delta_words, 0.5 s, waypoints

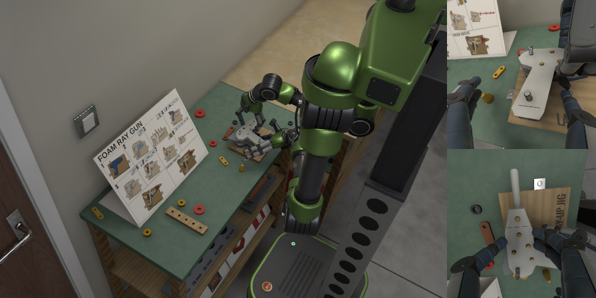R 143 1205 1257, 1 100 -2, 85 -2 -53, 40, tips 0 -32 145, 12 25 147, -12 26 146. L 161 1223 1163, -79 57 21, 43 28 86, 126, tips 0 74 146, 12 -73 146, -12 -73 146. Base. Camera 1281, 2 73 68, 100 -3 0

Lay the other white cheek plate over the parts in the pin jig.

R right 1 down 5 tipaway 0 open 6t500496500i500504500m500504500 L right 0 close 1i500499500m500500500 B500500500
